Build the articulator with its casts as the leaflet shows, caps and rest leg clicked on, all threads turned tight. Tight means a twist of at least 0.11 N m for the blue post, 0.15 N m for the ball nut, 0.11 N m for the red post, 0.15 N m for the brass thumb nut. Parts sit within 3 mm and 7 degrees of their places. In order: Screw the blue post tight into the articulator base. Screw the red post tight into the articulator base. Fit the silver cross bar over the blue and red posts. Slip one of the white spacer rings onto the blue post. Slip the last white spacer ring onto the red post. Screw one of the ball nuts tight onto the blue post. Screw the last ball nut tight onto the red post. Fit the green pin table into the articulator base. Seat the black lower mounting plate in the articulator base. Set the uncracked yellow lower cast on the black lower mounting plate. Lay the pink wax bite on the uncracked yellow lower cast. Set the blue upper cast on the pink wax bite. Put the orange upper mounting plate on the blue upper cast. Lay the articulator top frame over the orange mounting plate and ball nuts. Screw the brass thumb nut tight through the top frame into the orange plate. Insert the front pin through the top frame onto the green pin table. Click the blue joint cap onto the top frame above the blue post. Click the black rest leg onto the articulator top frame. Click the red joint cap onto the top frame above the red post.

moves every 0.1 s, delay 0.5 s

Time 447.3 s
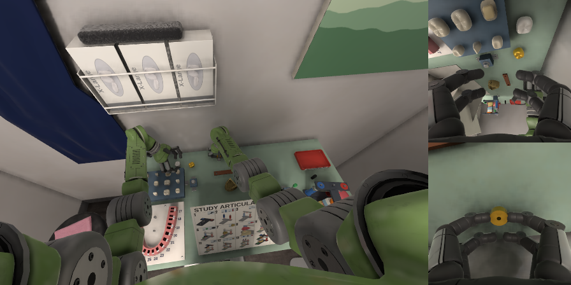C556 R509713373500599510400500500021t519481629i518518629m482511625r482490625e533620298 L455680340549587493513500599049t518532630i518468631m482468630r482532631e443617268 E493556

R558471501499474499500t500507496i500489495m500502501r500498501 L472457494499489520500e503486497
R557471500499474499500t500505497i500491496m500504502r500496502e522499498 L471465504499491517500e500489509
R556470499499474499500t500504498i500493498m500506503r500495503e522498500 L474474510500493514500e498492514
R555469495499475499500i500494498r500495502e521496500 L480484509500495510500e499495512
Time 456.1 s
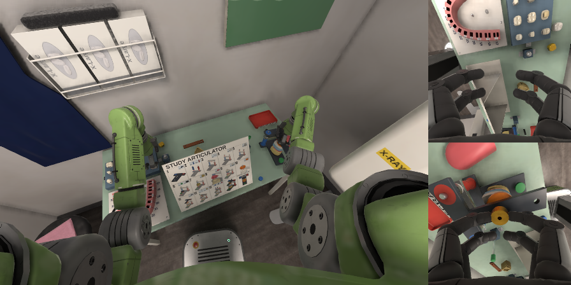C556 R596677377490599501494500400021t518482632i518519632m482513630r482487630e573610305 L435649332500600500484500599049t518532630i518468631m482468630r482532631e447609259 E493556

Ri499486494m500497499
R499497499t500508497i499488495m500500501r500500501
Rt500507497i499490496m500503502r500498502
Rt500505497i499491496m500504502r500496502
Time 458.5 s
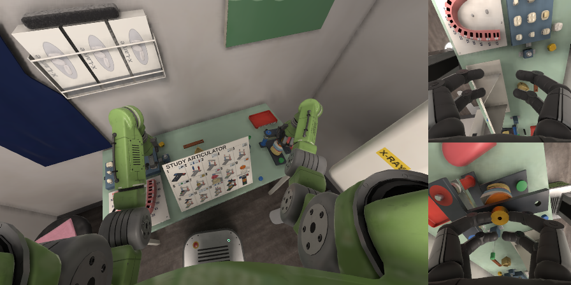C556 R596678376484599504494503400021t519482632i518519631m482512629r482488629e574611303 L435649332500600500484500599049t518532630i518468631m482468630r482532631e447609259 E493556

hold
Rt500507497i499488495m500496498r500505498
Rt500513493i499480489m500488492r500512493
Rt500518489i499473483m500481487r500519487
Rt500518489r500515490
R499500499t499519488i499472482m500486491
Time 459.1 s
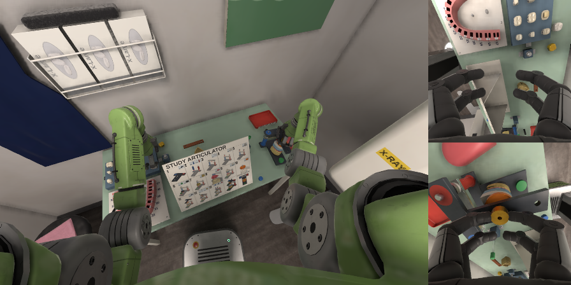C556 R596678376484599504494503400021t519482631i518519631m482513630r482487629e574611303 L435649332500600500484500599049t518532630i518468631m482468630r482532631e447609259 E493556

R500502498t499519489i499472482m500487493
R500503499500509500500i499472483
R501503503500530500500
R502503505500549500500
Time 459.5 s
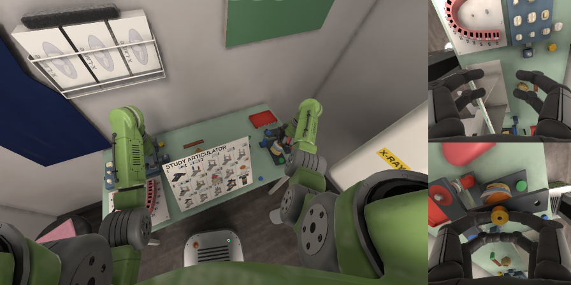C556 R596678376484599504494503400020t519483631i518519631m482506625r482494625e574611303 L435649332500600500484500599049t518532630i518468631m482468630r482532631e447609259 E493556

R503503505500557500500
R505503505501558500500
R506503504501559500500
R507503502500559500500
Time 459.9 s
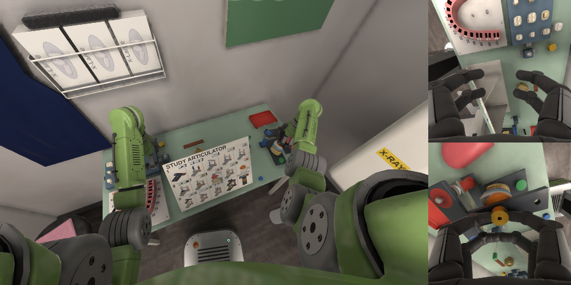C556 R597678377485599507476503403020t518483631i518519631m482505626r482494626e574612303 L435649332500600500484500599049t518532630i518468631m482468630r482532631e447609259 E493556

R508503500500559500500
R508503499501559500500
R508503497501559500500
R508503495500558500500
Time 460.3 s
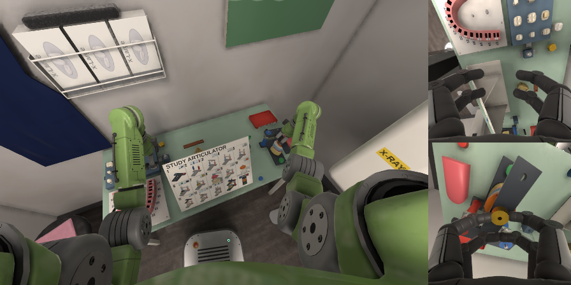C556 R599678380495599516413503452020t518483631i518519631m482505626r482494626e571614299 L435649332500600500484500599049t518532630i518468631m482468630r482532631e447609259 E493556

R507503494500558500500
R506503492500559500500i499472483m500488492
R504503491500559500500i499472483
R503503491499559500500i499472483
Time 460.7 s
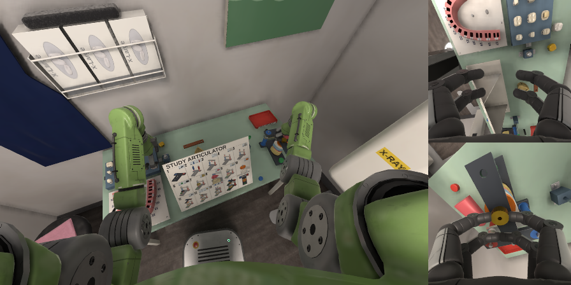C556 R603678380508599515406503533020t518483631i518519631m482505626r482494626e569613299 L435649332500600500484500599049t518532630i518468631m482468630r482532631e447609259 E493556

R501503490499559500500i499472483e503487514
R499503490499558499500i499472483e504488513
R497503490499558499500i499472483e505487513
R496503491500559500500i499472483e506488512
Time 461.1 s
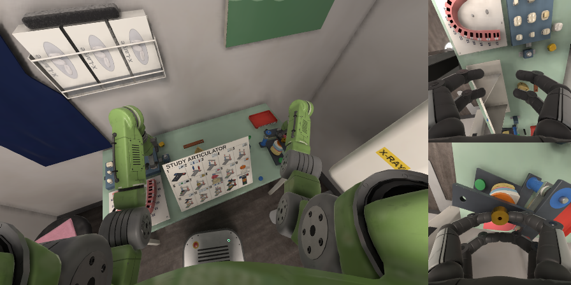C556 R606678378515599504461502592020t518483631i518519631m482505626r482494626e569608303 L435649332500600500484500599049t518532630i518468631m482468630r482532631e447609259 E493556

R494503491500559500500i498472483e507493510
R493503492499559500500i498472483e507497508 Le500500501
R492503494499559500500i498472483
R492503496499559501500i498472483
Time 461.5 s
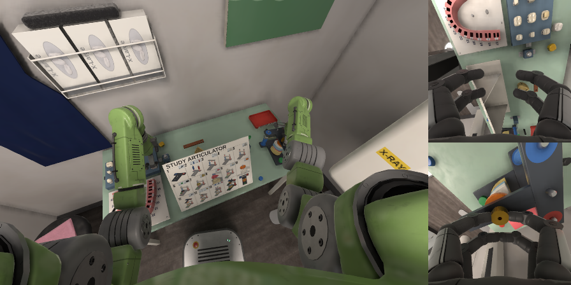C556 R605678374513599491542502591020t518483631i518519631m482505626r482494626e571603308 L435649332500600500484500599049t518532630i518468631m482468630r482532631e447609259 E493556

R491503498499559501500i498472483
R491503499499559501500i498472483
R491503501499559500500i498472483
R492503502500559500500i498472483
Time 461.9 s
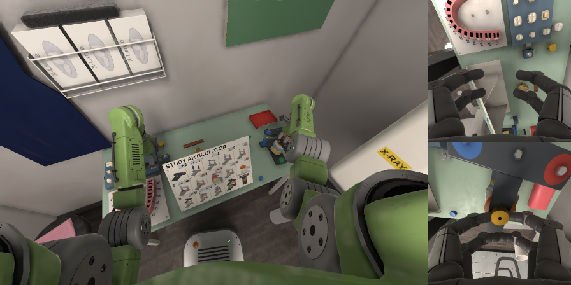C556 R602678372502599485596502529020t518483631i518519631m482505626r482494626e574599311 L435648332500600500484500599049t518532630i518468631m482468630r482532631e447608259 E493556

R493503503500559501500i498472483
R495502503500550501500i498472483
R497501501499528501500i498472483
R499500499500510501500i498472483
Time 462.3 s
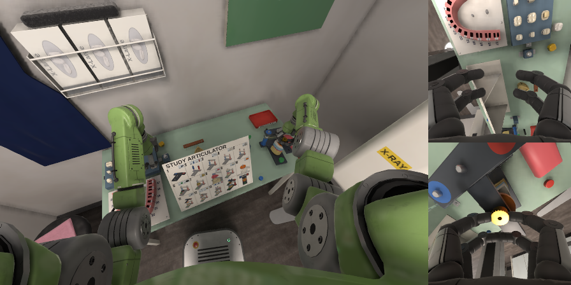C556 R599678372490599488585503448020t518483631i518519631m482505626r482494626e576593312 L435648332500600500484500599049t518532630i518468631m482468630r482532631e447608259 E493556

Ri498472483
R499500498i498472482
Ri498472482
Ri498472483
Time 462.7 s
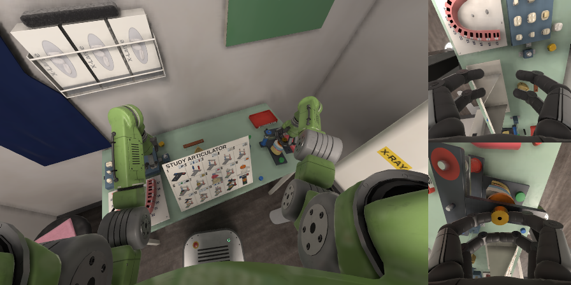C556 R597678374484599497536503407020t518483631i518519631m482505626r482494626e576593308 L435648332500600500484500599049t518532630i518468631m482468630r482532631e447608259 E493556

Rt500512493i499482491m500492495r500509495
R499499498t500502499i500496499m500498499r500502499e500504500
Rt500499500i500501500m500501500r500499500e500508500
Rt500499500e500508500
Rt500499500i500502500m500502500r500498500
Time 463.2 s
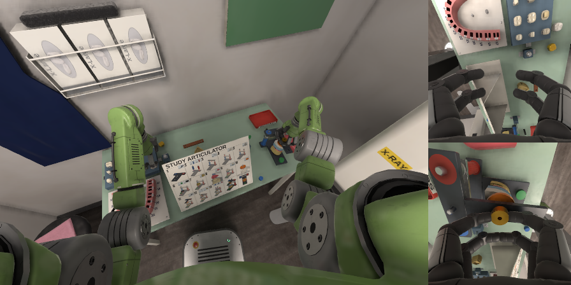C556 R596678374484599498534503406020t518483631i518519631m482505626r482494626e576593308 L435648332500600500484500599049t518532630i518468631m482468630r482532631e447608259 E493556

Rt500498500i500502500m500502500r500498500
R500499498500491499500t500494500i500507500m500511502r500489502
R502499495501470497500t501491500i500507500m500515503r500486503
R504498493502451496500t501495499i500504499m500514503r500487503
R505499492502444496500t500500499i500500499
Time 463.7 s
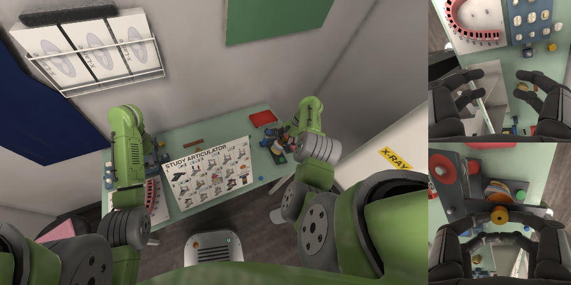C556 R596677374484599498534503406024t518481632i518520631m482507626r482492627e576595307 L435647332500600500484500599049t518532630i518468631m482468630r482532631e447607259 E493556

R506499494502443497500i500498499r500496501
R507499495502442498500m500502501
R508499497502442499500t500501500
R508500499502443499500
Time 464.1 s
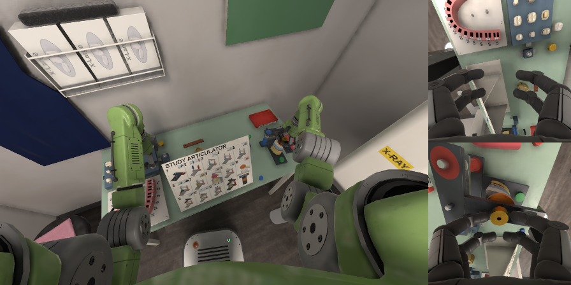C556 R597677373487599494559503419037t518473632i518526632m482518629r482482629e574596307 L435647332500600500484500599049t518532630i518468631m482468630r482532631e447607259 E493556

R508499501503443499500
R507499502502442500500
R506499504501442500500
R505499506500443500500
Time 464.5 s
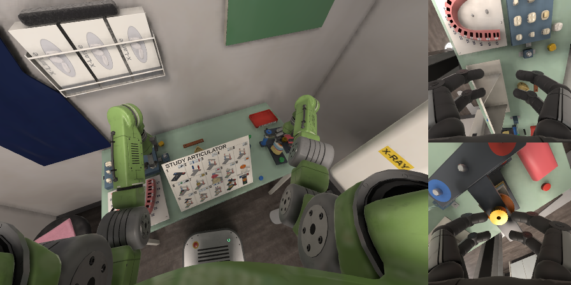C556 R601677371498600491599501490034t518475631i518525630m482524630r482476630e573601305 L435647332500600500484500599049t518532630i518468631m482468630r482532631e447607259 E493556

R503499507500443500500
R501499507500442500500
R500499507500442500500
R498499508500442500500
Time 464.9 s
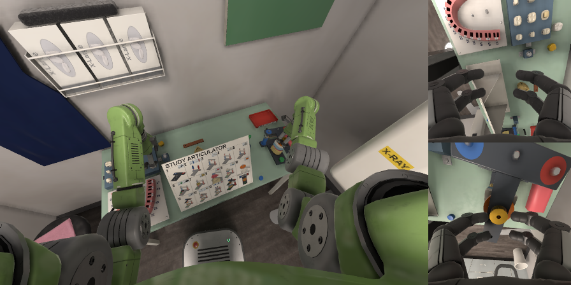C556 R604677372504600495575500567034t518475631i518525630m482524630r482476630e572605304 L435647332500600500484500599049t518532630i518468631m482468630r482532631e447607259 E493556

R496499507501443500500
R494499506501443500500
R494499504500443500500
R493498504500443500500
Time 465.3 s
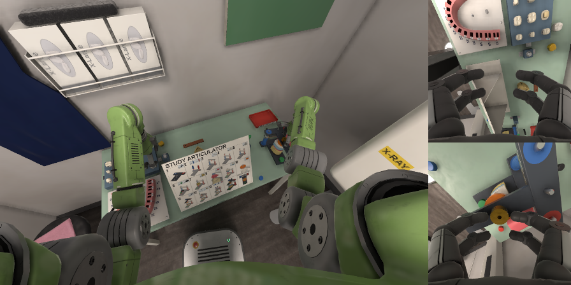C556 R606677375507600500501500600034t518475631i518525630m482524630r482476630e572608304 L435647332500600500484500599049t518532630i518468631m482468630r482532631e447607259 E493556

R491499502500442500500
R491499501501442500500
R490500498501442500500
R491498496501443500500
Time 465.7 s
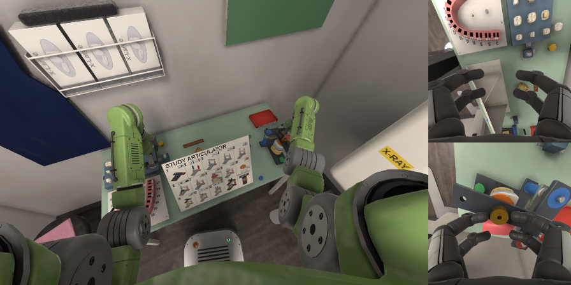C556 R604677379504600505427500568034t518475631i518525630m482524630r482476630e572610304 L435647332500600500484500599049t518532630i518468631m482468630r482532631e447607259 E493556

R491499494500443500500
R493499494500443500500
R494499493500443500500
R495499491500443500500
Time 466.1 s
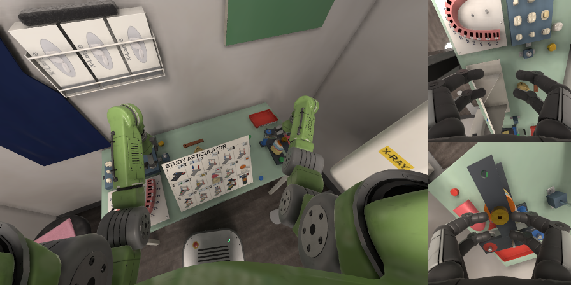C556 R601677380499600507400500491034t518475631i518525630m482524630r482476630e572611304 L435647332500600500484500599049t518532630i518468631m482468630r482532631e447607259 E493556

R496499492500451500500
R498499495500472500500
hold
hold
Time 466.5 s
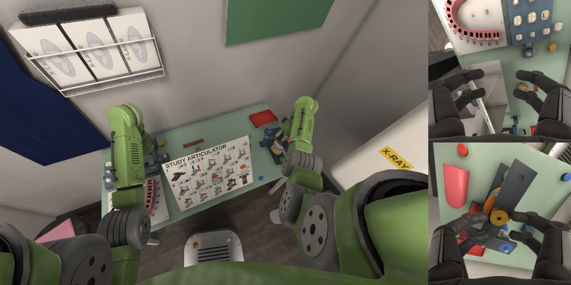C556 R597677378494600504439500421034t518475631i518525630m482524630r482476630e572612304 L435647332500600500484500599049t518532630i518468631m482468630r482532631e447607259 E493556

Rt500502500i500499500m500498500r500501500
R499499499t500508500i500493500m500493500r500507500
Rt500512500i500488500m500488500r500512500
Rt500510500i500488500
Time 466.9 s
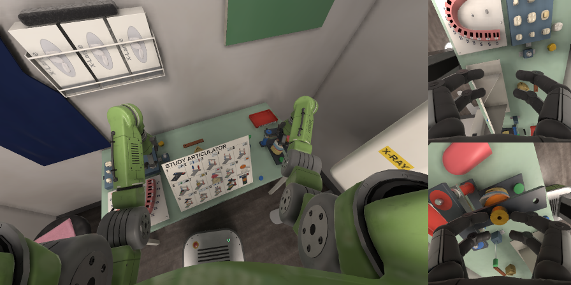C556 R596677376493600500490500400034t518475631i518525630m482524630r482476630e572613304 L435647332500600500484500599049t518532630i518468631m482468630r482532631e447607259 E493556

R499500498t500500497i500495496m500497497r500503497
Rt500506493i500486490m500491493r500508493
R499503498t500512489i500478484m500485487r500515488
R500502500501503500500t500514492i500480488m500486491
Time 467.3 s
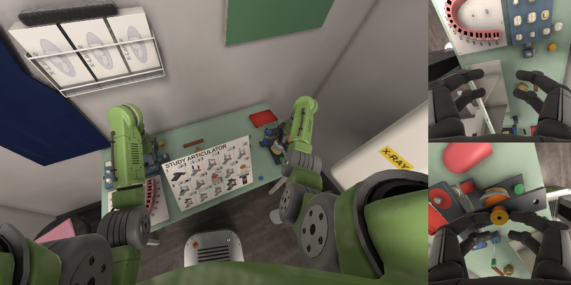C556 R596677376493600500490500401024t518481631i518521631m482518631r482482630e572613304 L435647332500600500484500599049t518532630i518468631m482468630r482532631e447607259 E493556

R501502502500522500500t501518492i500476488m500488495r500512495
R502502505500544500500
R504502506500555500500i500476487
R505503505500557500500i500475486m500488493r500512493
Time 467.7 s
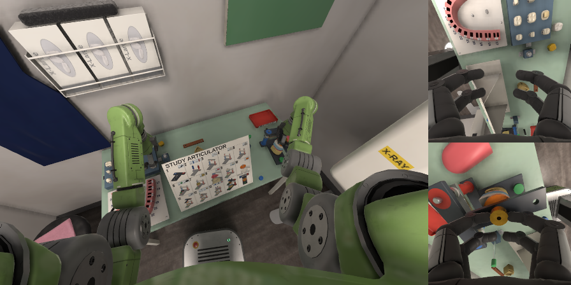C556 R596677376493600500490500401022t518481629i518519629m482507624r482493624e572613304 L435647332500600500484500599049t518532630i518468631m482468630r482532631e447607259 E493556

R507503503500558500500
R507503502500558501500
R508503500500558501500
R508503498500557500500
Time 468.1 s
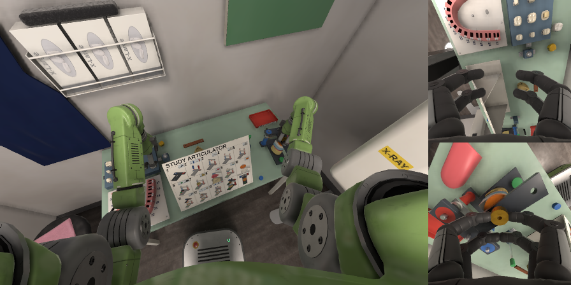C556 R597677379494600504443500418022t519482630i518520630m482506626r482493626e572612304 L435647332500600500484500599049t518532630i518468631m482468630r482532631e447607259 E493556

R508503497500557500500
R508503495500558500500
R507503494500558501500
R506503492500558501500
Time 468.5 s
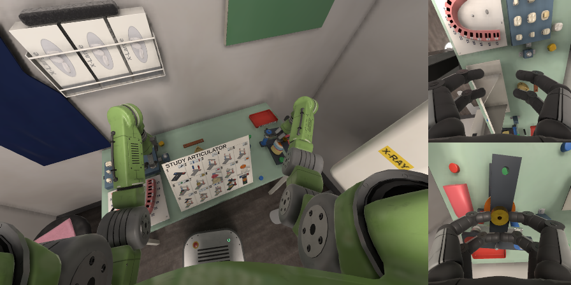C556 R601677380499600507401500487022t519482630i518520630m482506626r482493626e572610304 L435647332500600500484500599049t518532630i518468631m482468630r482532631e447607259 E493556

R505503491500558500500e500498500
R503503491500558500500e500499500
R501503490500557500500
R500503490500557500500
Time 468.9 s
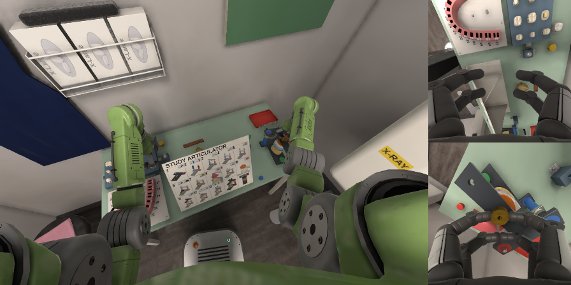C556 R604677379504600506423500563022t519482630i518520630m482506626r482493626e572608305 L435647332500600500484500599049t518532630i518468631m482468630r482532631e447607259 E493556

R498503490500558500500
R496503490500558500500
R495503491500558500500
R494503493499558500500t499516490i501475485r500512491
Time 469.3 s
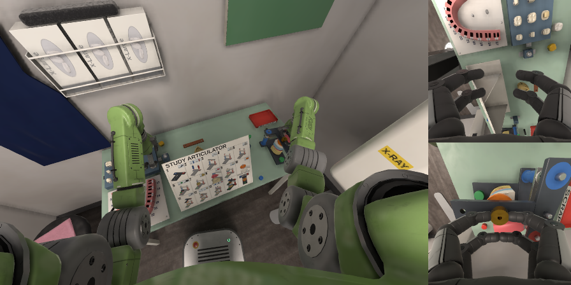C556 R606678376507600501494500600022t519482630i518520630m482506626r482493626e572607305 L435647332500600500484500599049t518532630i518468631m482468630r482532631e447607259 E493556

R492503494499558500500i501475485e500496502
R491503495499558500500i501475485e499501501
R491503497500558500500i502475486m500488492e499502500
R492503499499558500500i502475486e500500501
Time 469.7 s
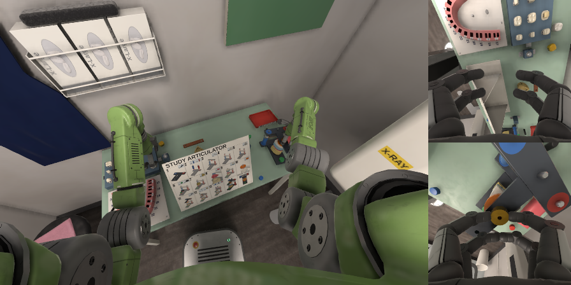C556 R604678373505600496569500573022t519482630i518520630m482506626r482493626e572604305 L435647332500600500484500599049t518532630i518468631m482468630r482532631e447607259 E493556

R492503500499557500500i502475486e500499502
R492503502499558500500i502475486e500501501
R493503503499558500500i502475486e500501501
R494503504499554500500i502475486
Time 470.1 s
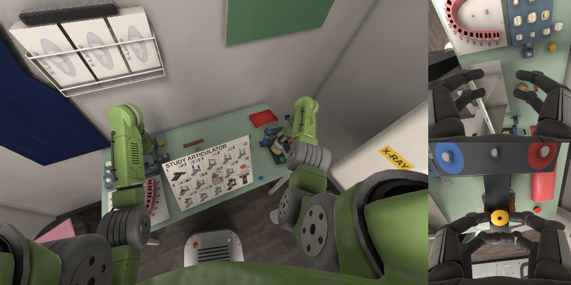C556 R601677371500600494600500499022t519482630i518520630m482506626r482493626e572602305 L435647332500600500484500599049t518532630i518468631m482468630r482532631e447607259 E493556

R496501502499535501500i502475486
R498500499500514501500i502475486
R500500498i502475486
Ri502475485
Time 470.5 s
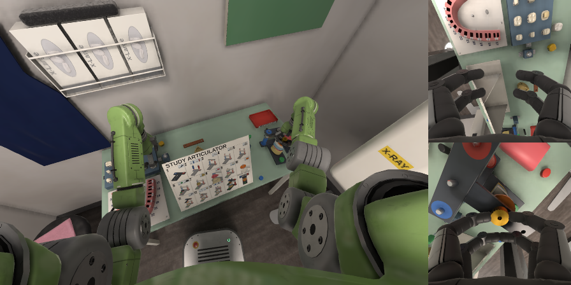C556 R598677373495600496567500426022t519482630i518520630m482506626r482493626e572602305 L435647332500600500484500599049t518532630i518468631m482468630r482532631e447607259 E493556

Ri502475485
Ri502475485
Rt500513493i502480490m500491494r500509494
R500499498t500504498i501493497m500497498r500503498
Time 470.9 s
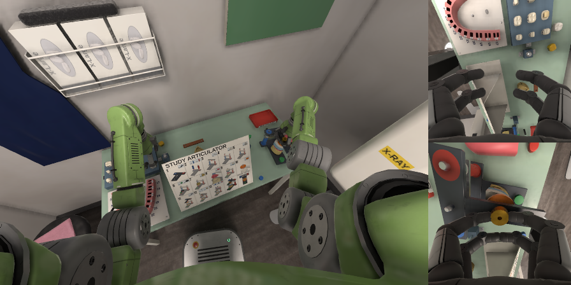C556 R597677374494600498541500409021t519482630i518519630m482506626r482493626e572601304 L435647332500600500484500599049t518532630i518468631m482468630r482532631e447607259 E493556

Rt500499500i500500501m500501500r500499500
Rt500499500i500501500
Rt500498500i500502500m500502500r500498500
Rt500498499i500502499m500503500r500497500
R499499498500496500500t500495499i500506500m500508501r500492501
R501498496500477500500t500493500i500507500m500514503r500487503
R503498494500456500500t500496500i500504500m500513503r500488503
R506498493500445500500t500500501i500500501m500510503r500491503
R507499494500442500500t500502500i500498500
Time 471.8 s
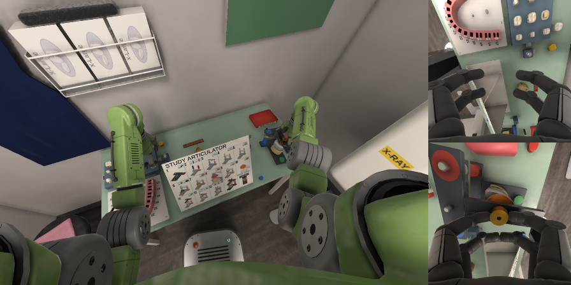C556 R597677373493600497541500409026t519479631i518521630m482508626r482492626e572601304 L435647332500600500484500599049t518532630i518468631m482468630r482532631e447607259 E493556

R508499496500442500500r500497501
R508499497500442500500
R508499499501442500500
R507499501501443500500
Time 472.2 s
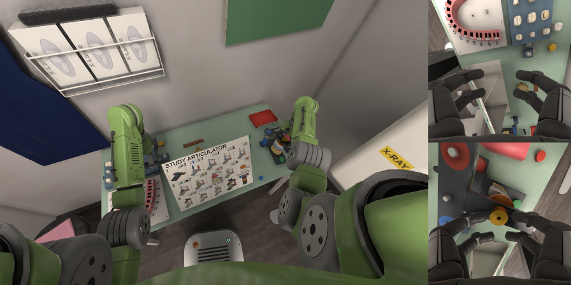C556 R598677372495600495575500434038t519473630i518527630m482520629r482479629e572602304 L435647332500600500484500599049t518532630i518468631m482468630r482532631e447607259 E493556

R507499503500443500500
R506498505500442500500
R505499506500442500500
R503499506500442500500
